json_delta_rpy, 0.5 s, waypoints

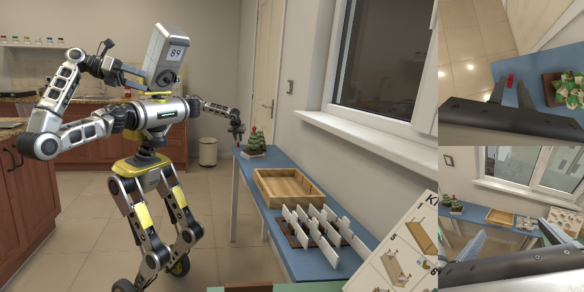R 230 -214 1236, 69 66 -29, 71 -56 42, 110. L 74 660 841, -13 49 -86, 97 25 0, 26. Base. Camera 957 -771 1276, -56 78 -28, 80 59 3

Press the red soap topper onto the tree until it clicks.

{"right": {"position": {"x": 0.3, "y": 0.5, "z": 0.0}}, "left": {"position": {"x": -2.1, "y": 9.0, "z": -28.0}, "rotation": {"roll": 0.0, "pitch": -0.5, "yaw": 0.0}}, "base": {"forward": 0.3, "left": -0.1, "turn_left": 0.0}}
